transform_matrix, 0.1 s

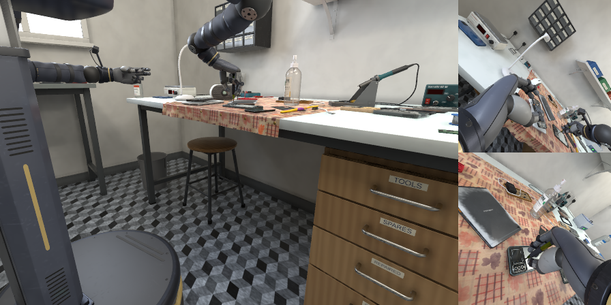R 549 -189 817, 12 -12 -99, 65 -74 17, 8, tips 14 34 125, 25 59 126, 6 55 125, -10 43 56, -22 42 51. L 471 229 904, 29 -96 0, -96 -29 0, 35, tips 15 -22 124, 24 -72 125, 6 -72 125, -10 -40 66, -22 -39 59. Base. Camera -283 -670 856, 82 49 -29, 52 -86 0
right matrix: 0.749 0.652 0.117 0.549 0.662 -0.740 -0.118 -0.189 0.010 0.166 -0.986 0.817; gripper: 0.008; thumb: 0.014 0.034 0.125; index: 0.025 0.059 0.126; middle: 0.006 0.055 0.125; ring: -0.010 0.043 0.056; little: -0.022 0.042 0.051
left matrix: -0.003 -0.956 0.292 0.471 -0.001 -0.292 -0.956 0.229 1.000 -0.003 0.000 0.904; gripper: 0.035; thumb: 0.015 -0.022 0.124; index: 0.024 -0.072 0.125; middle: 0.006 -0.072 0.125; ring: -0.010 -0.040 0.066; little: -0.022 -0.039 0.059
base: 0.000 0.000 0.000

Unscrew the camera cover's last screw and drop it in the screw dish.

right matrix: 0.749 0.652 0.115 0.549 0.662 -0.740 -0.116 -0.189 0.009 0.163 -0.987 0.815; gripper: 0.022; thumb: 0.015 0.026 0.125; index: 0.025 0.068 0.126; middle: 0.006 0.067 0.125; ring: -0.010 0.041 0.058; little: -0.021 0.040 0.053
left matrix: -0.002 -0.956 0.292 0.471 -0.001 -0.292 -0.956 0.229 1.000 -0.002 0.000 0.904; thumb: 0.016 -0.022 0.124; index: 0.024 -0.071 0.125; little: -0.021 -0.039 0.059
